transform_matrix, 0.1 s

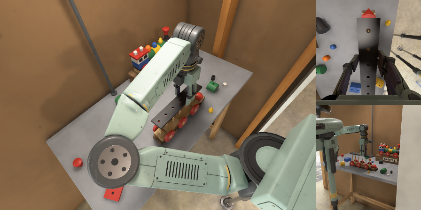R 548 -114 154, 0 1 -100, -100 -1 0, 49. Base. Camera 303 227 667, 46 -38 -81, -72 -69 -9
matrix: 0.011 -1.000 0.003 0.548 -1.000 -0.011 0.011 -0.114 -0.011 -0.003 -1.000 0.154; gripper: 0.049
base: 0.000 0.000 0.000

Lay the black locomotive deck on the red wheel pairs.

matrix: 0.011 -1.000 0.003 0.548 -1.000 -0.011 0.011 -0.114 -0.011 -0.003 -1.000 0.136; gripper: 0.039
